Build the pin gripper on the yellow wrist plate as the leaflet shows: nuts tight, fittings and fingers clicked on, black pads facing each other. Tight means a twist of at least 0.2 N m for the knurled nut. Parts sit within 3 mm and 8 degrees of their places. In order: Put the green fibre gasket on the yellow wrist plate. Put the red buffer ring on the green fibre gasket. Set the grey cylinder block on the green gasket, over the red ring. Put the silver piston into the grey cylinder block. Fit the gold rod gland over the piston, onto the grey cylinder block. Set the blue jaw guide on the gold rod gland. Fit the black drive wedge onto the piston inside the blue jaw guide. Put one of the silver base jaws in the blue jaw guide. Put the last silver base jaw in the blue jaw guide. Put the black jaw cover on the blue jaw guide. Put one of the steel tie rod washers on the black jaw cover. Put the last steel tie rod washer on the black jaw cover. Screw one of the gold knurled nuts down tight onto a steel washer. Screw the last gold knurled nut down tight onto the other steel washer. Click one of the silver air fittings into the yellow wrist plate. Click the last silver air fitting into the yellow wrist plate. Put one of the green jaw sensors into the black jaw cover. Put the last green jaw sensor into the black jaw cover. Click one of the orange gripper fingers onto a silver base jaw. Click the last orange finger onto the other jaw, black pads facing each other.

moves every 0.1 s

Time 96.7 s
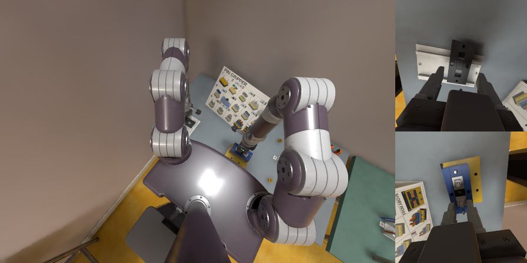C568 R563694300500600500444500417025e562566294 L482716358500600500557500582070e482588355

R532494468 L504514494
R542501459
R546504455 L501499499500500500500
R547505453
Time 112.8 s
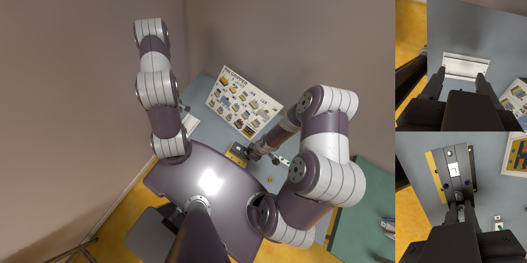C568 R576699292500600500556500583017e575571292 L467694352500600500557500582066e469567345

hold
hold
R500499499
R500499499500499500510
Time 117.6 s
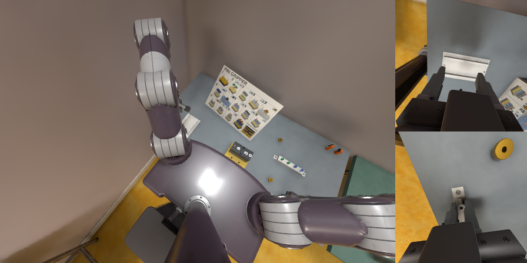C568 R616725233500600500556500583017e628599234 L467694353500600500557500582066e468567346

R490473510
R479471524
R468475537
R461476545
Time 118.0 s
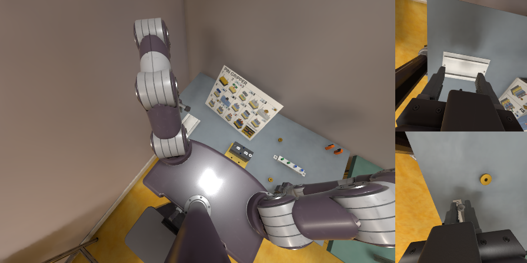C568 R606713245501600499556500583017e622588248 L467694353500600500557500582066e469567346

R458475548e465480569 Le500500499
R456475549
R457475549
R457475549
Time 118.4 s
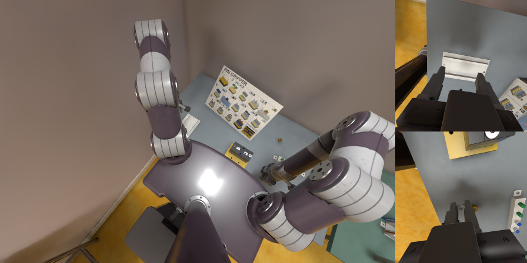C568 R588703267502600499556500583017e600578278 L467695352500600500557500583066e469568345

R456475548
R456477549
R456481550
R457489550
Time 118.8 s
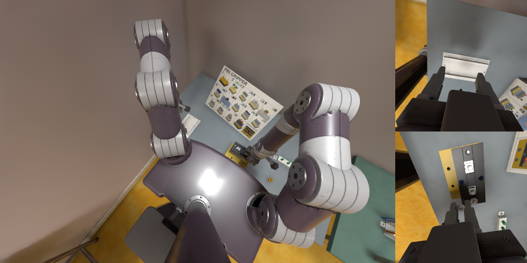C568 R569694289502600499556500583017e570567290 L468695352500600500557500583066e469568345

R459495549
R466499542
R475501531
R486500518
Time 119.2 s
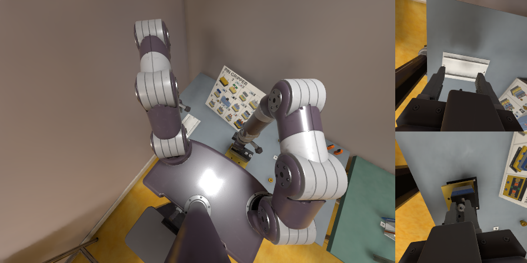C568 R556694305500600499556501583017e556567293 L468695352500600500557500583066e469568344

hold
hold
hold
hold
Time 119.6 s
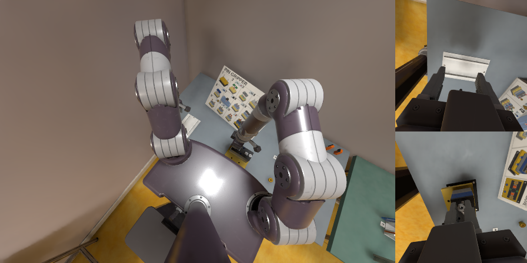C568 R555694306500600500556500583017e555567294 L468694352500600500557500582066e469568345

R500499499
hold
hold
hold
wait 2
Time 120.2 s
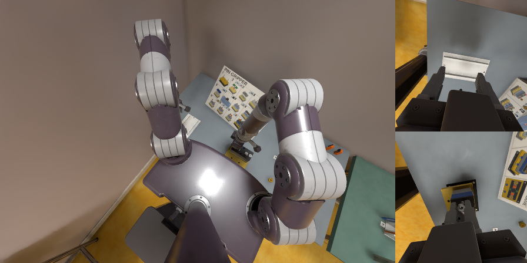C568 R555694306500600500556500583017e555567294 L468695352500600500557500582066e469568345

R501499498
hold
hold
hold
R502502500
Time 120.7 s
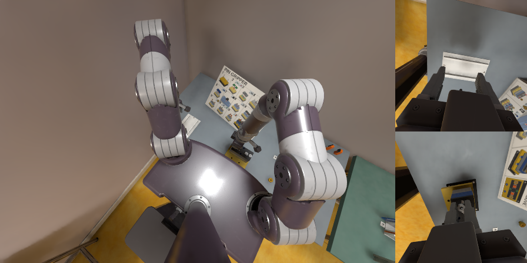C568 R555694306500600500556500583017e555567294 L468695352500600500557500582066e469568345

R503505501
hold
R501501499
R500503499
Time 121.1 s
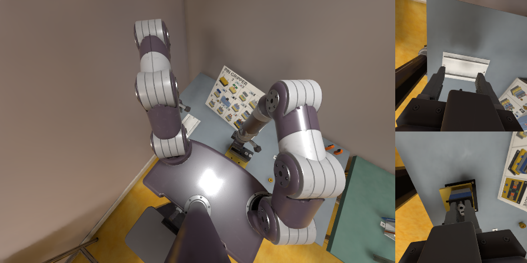C568 R556696306500600500556500583017e555568294 L468695352500600500557500582066e469568345

R500507498
R500509499e500510500 Le500500501
R500509499e500510499
R501505499
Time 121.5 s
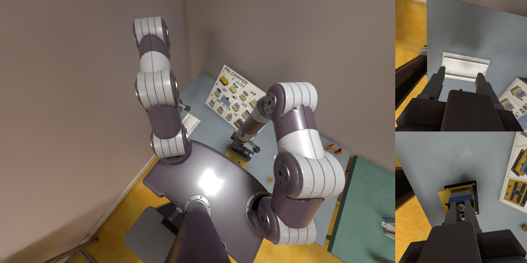C568 R556698306500600500556500583017e555571295 L468693352500600500557500583066e469566345

hold
hold
hold
R500499499500500500510
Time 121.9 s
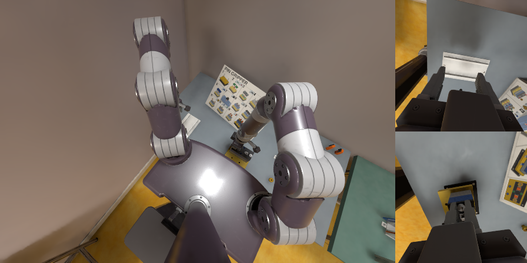C568 R556698306500600500556500583022e555571295 L468693352500600500557500582066e469566345

hold
hold
hold
R501492499
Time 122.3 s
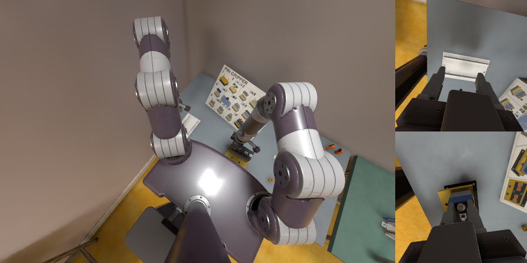C568 R556698306500600499556500583027e555571295 L468693352500600500557500582066e469566345

R503480499
R512478500501498500513
R524487503500493500500
R539499507500488500500
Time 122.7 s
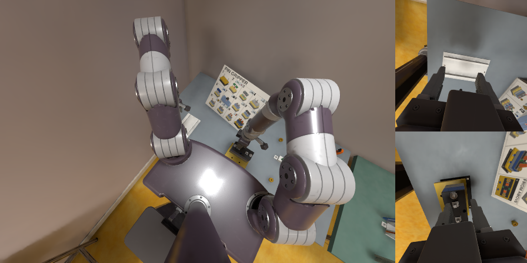C568 R564691308500600500550500587040e560565292 L468693352500600500557500582066e469566345

R553509510500484500500
R561515513500482500500
R563519512500481500500
R563521511500481499500
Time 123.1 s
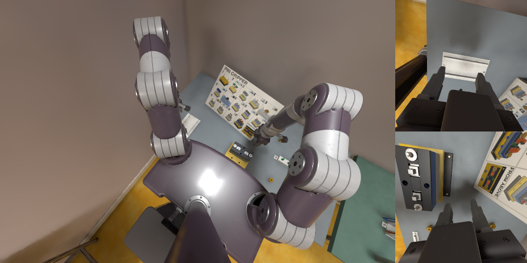C568 R589698313499600500524501597040e579572293 L467693352500600500557500582066e469566345

R563523511500482498500
R563523512501482499500
R563523512501482499500
R563523512501482498500
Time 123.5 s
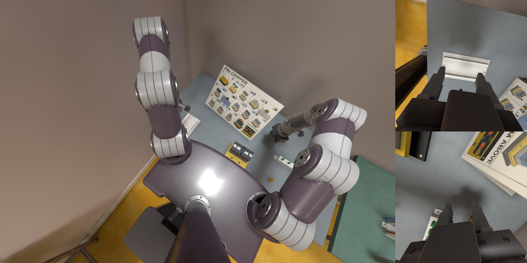C568 R617709319499600499496501600040e597587293 L467693352500600500557500582066e469566345

R562522512501482498500
R554519509501484499500
R543516507501487499500
R527510504501492498500
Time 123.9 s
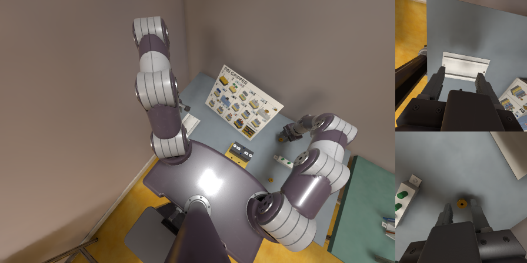C568 R638717323499600500475500597040e607604289 L467693352500600500557500582066e468566345

R511504501
R502500500500499499500
hold
hold
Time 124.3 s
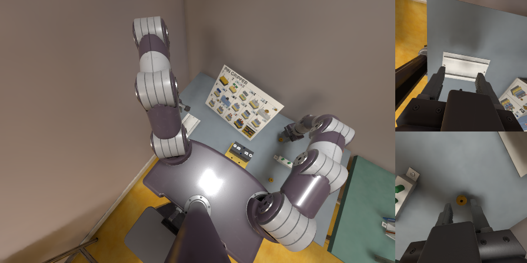C568 R640717323500600500473500596040e608607289 L467693352500600500557500583066e469566345

R499512500
R498522500
R498519499
R499510499
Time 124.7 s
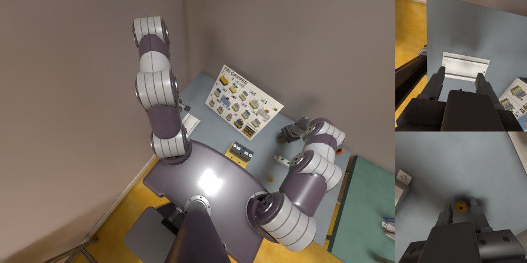C568 R639725323500600499473501596040e608614289 L467693352500600500557500582066e468566345

R500504499
hold
hold
R500499499501500500460
hold
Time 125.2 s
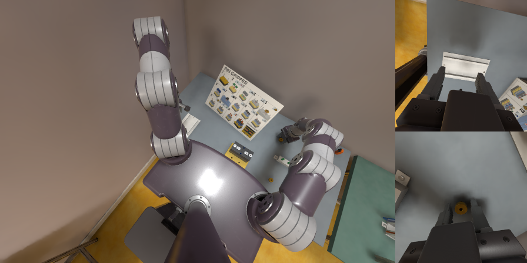C568 R639726323500600500473500596034e608615289 L467693352500600500557500582066e468566345

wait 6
R499499499
hold
R499498499
hold
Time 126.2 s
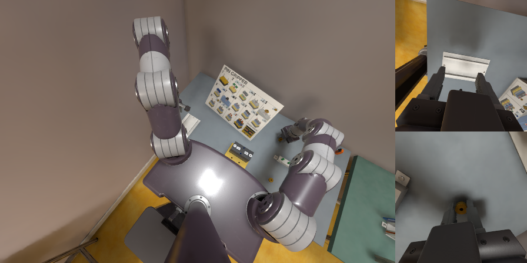C568 R639725323500600500473500596024e608615289 L467693352500600500557500582066e468566345

hold
R500482499
R500466499
R499461498
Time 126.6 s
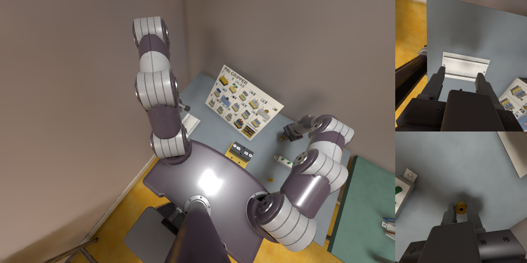C568 R639716323500600501473499596024e608607289 L467693352500600500557500582066e468566345

R499465498
R499478498
hold
hold
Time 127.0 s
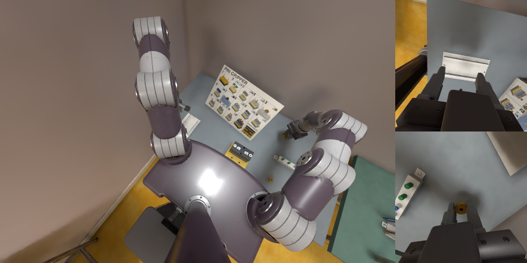C568 R639709323500600500473500596024e608598289 L467693352500600500557500583066e469566345

hold
B499500500
B493495500
B481486500
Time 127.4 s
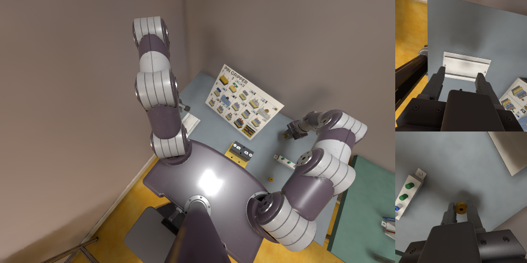C568 R639709322500600500473500596024e608598288 L467694351500600499557500582066e469566343

B469477501
B462471501
B459469501
B461470501
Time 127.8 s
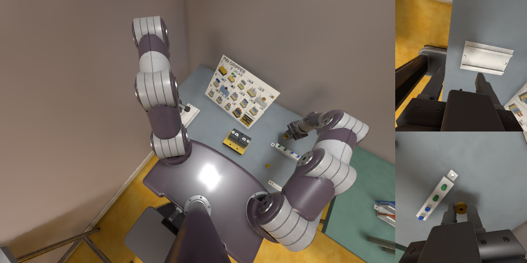C568 R639708324500600501473499596024e608598293 L467692352500600500556500583066e468566349

B468476501
B479485500
hold
hold
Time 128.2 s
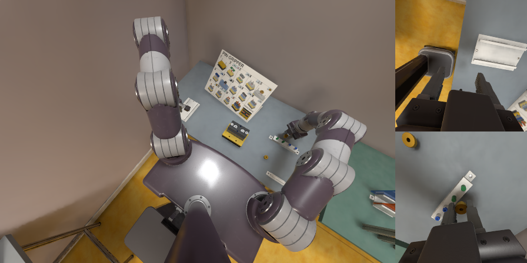C568 R639709325500600501473499596024e608599291 L467693353500600500557500582066e468566347

hold
hold
hold
hold
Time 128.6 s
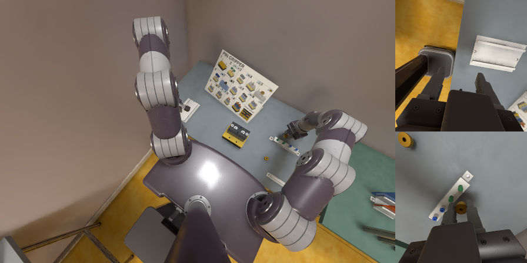C568 R639709323500600500473500596024e608598289 L467693352500600500557500582066e468566344

hold
hold
hold
hold
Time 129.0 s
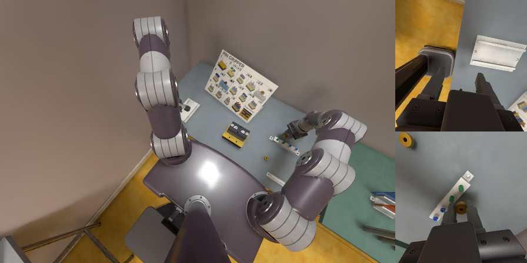C568 R639709323500600500473500596024e608598289 L467693352500600500557500582066e468566344

R486494499500495500500
R470489498500489500500
R457484499500484500500
R447481500500481500500
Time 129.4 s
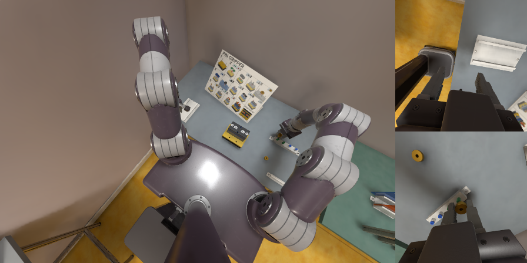C568 R624704324501600501456500590024e602590291 L467693352500600500557500582066e468566345

R443480501500479501500
R442480500500478501500
R441480500500478501500
R442480499499478501500
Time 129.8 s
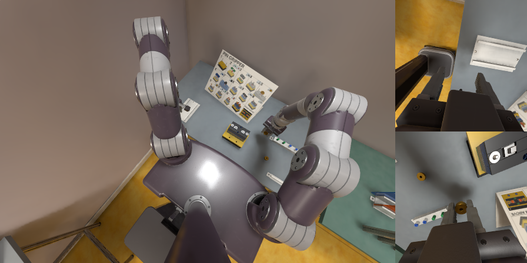C568 R599695325501600501429500570024e587577294 L467693352500600500557500583066e469566345

R443481499499478501500
R446484500500479501500
R456490499500483501500
R468495499500488501500
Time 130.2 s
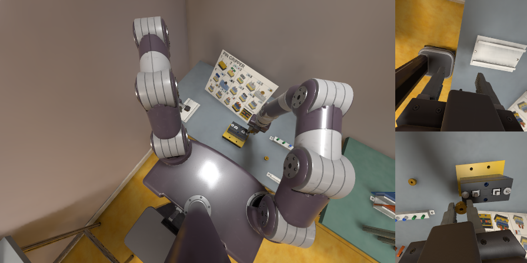C568 R578690325501600501412500547024e572569295 L468693352500600500557500583066e469566345

R483498499500494501500
hold
hold
hold
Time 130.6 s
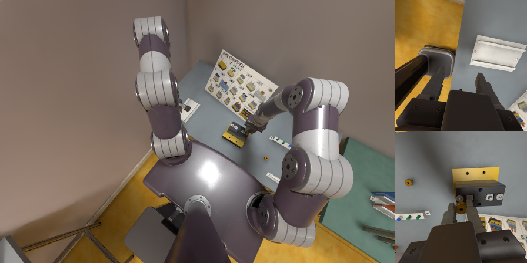C568 R575690325500600501411500545024e569568295 L467693352500600500557500582066e469566345

hold
R500501498
R501504496
hold
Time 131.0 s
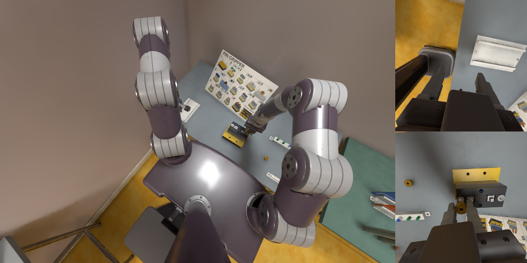C568 R576691324500600501410500545024e569569295 L467693352500600500557500582066e469566345

hold
R500502498
R500506499
R500507499
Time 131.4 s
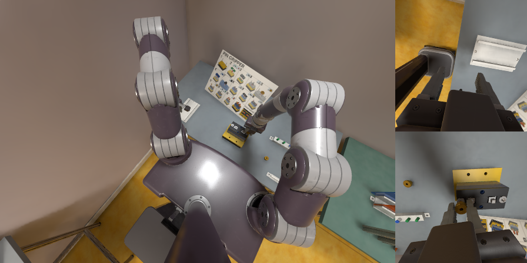C568 R575693325500600500411500545024e569570296 L467693352500600500557500582066e469566345

R500506499
hold
R500501499
R500500499
hold
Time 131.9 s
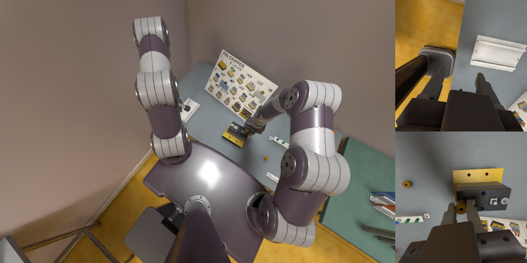C568 R576694324500600500411500545024e569572297 L467693352500600500557500582066e469566345

R500500499500504501500
R500500499500524501500
R499500499500546500500
R499500499500556500500
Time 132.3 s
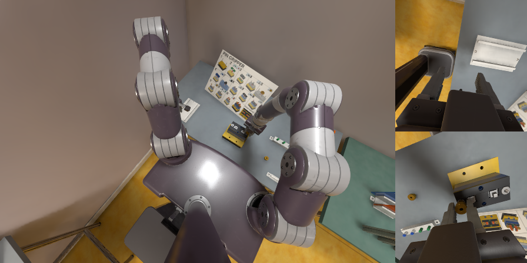C568 R576694324500600500433500574024e569572297 L467693352500600500557500582066e469566345

R499500499500558501500
R499500499500558501500
R499500498500558500500
R499500498500557500500
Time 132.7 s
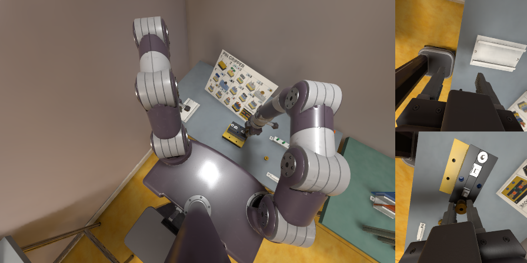C568 R575694324500600500515500599024e569572296 L467693352500600500557500582066e469566345

R499500498500558501500
R499500498500558501500
R499500498500558501500
R499500498500558501500
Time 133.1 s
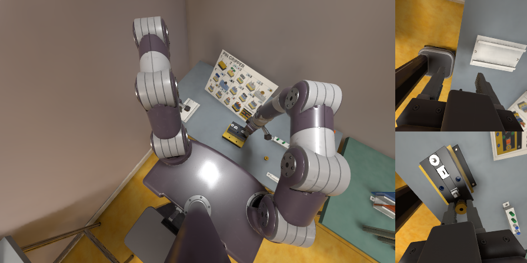C568 R575694324500600500586500552024e569572296 L467693352500600500557500582066e469566345

R498500498500558501500
R498500498500558501500
R498500498500558501500
R498500498500558501500
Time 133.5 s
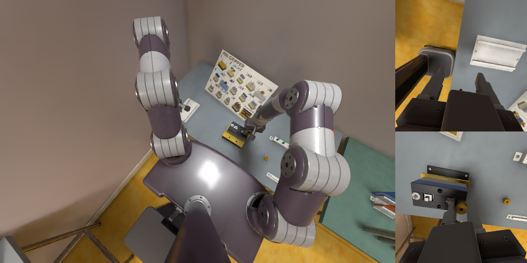C568 R575694324500600500594500466024e569572296 L467693352500600500557500582066e468566345

R498500498500558501500
R498500498501558501500
R498500498501557501500
R498500499500557501500
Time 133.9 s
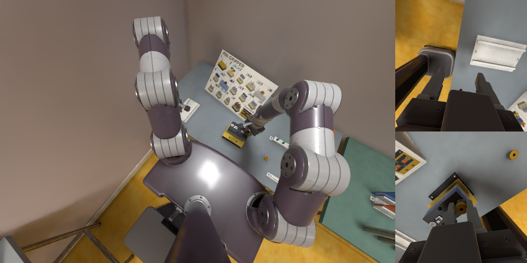C568 R575694324500600500533500406024e569572296 L467693352500600500557500582066e468566345

R498500499500558501500
R498500499501558501500
R498500499501558501500
R498500499501558501500
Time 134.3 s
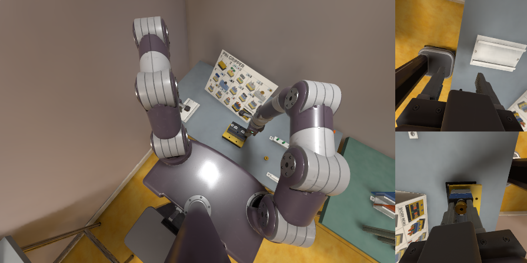C568 R575694324500600500447500415024e569572297 L467693352500600500557500582066e468566345

R498500499500557501500
R498501499500558501500
R499501499500554500500
R499500499500533501500
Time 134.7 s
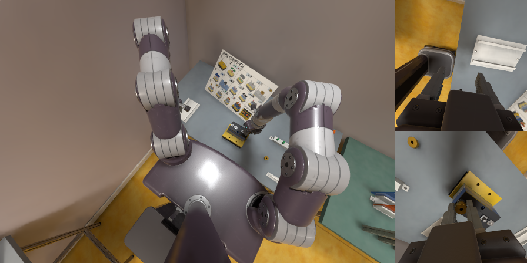C568 R575694325500600500401500484024e569572297 L467693352500600500557500582066e469566345

R499500499500512501500
hold
hold
R498501499500500500510
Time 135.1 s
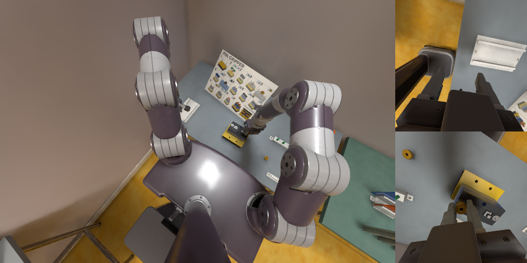C568 R575694324500600500400500495024e569572297 L467693352500600500557500582066e469566345

hold
hold
R500499499
R501499499501496501500
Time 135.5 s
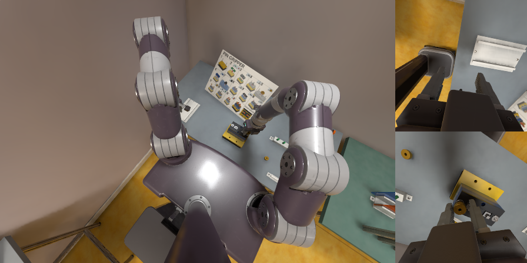C568 R575695324500600500400500495034e569572297 L467693352500600500557500583066e469566344

R501498498501477501500
R501498497500457500500
R500498498500448499500
R500499499500446500500
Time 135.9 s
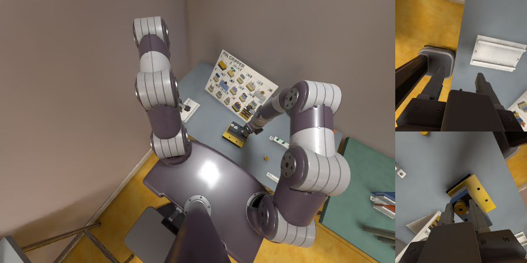C568 R575694324500600500418500443034e569572296 L467693352500600500557500582066e469566345

R500499499500447500500
R500499499501447500500
R500499499501447500500
R501499498500447500500
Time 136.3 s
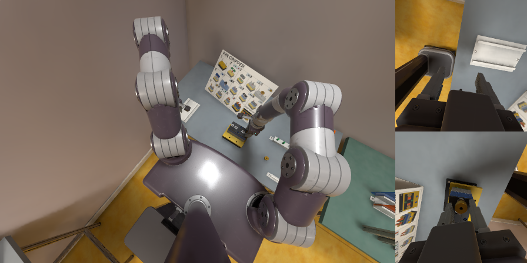C568 R575694324500600501487501401034e569572296 L467693352500600500557500582066e469566345

R501499498500447500500
R500500499500446500500
R500500499500447499500
R500499498500447499500
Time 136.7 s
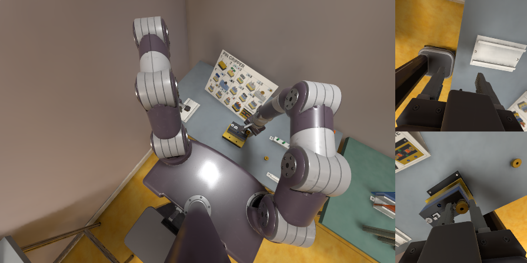C568 R575694324500600500564500423034e569572296 L467693352500600500557500582066e469566345

R500499498500447500500
R500499498500447500500
R501499498500446500500
R500500499500446500500
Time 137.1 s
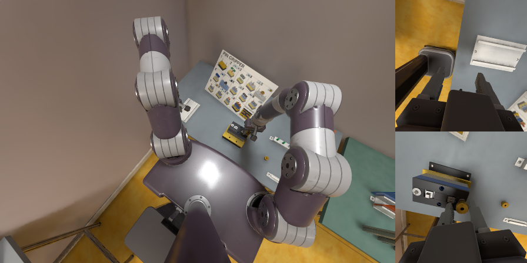C568 R575694324500600500600500496034e569572296 L467693352500600500557500582066e469566345

R500500499500447500500
R500499498500447500500
R501499499501447500500
R501499499501447499500
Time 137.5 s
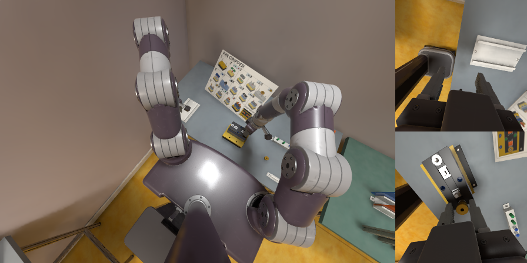C568 R575694324499600500571500570034e569572296 L467693352500600500557500582066e469566345

R500499498500447499500
R500499498500447500500
R500499499500447500500
R500499499501446500500
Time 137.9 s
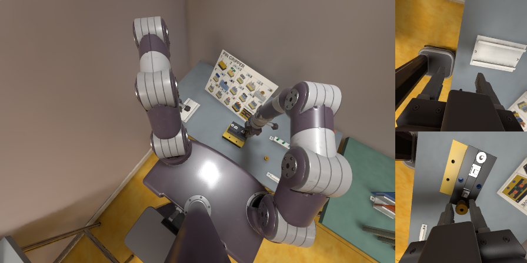C568 R575694324500600500496500600034e569572296 L467693352500600500557500582066e469566345

R500500499501447500500e501499503 Le500500499
R501499498500447500500
R501499498500446499500
R500499499501451500466
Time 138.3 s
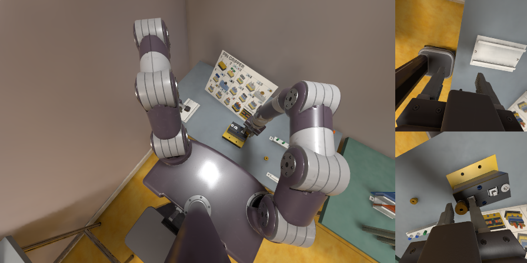C568 R575695324500600500424500564034e569573297 L467694352500600500557500582066e469567344

R500499499501470500500
hold
hold
R499499500500504500500
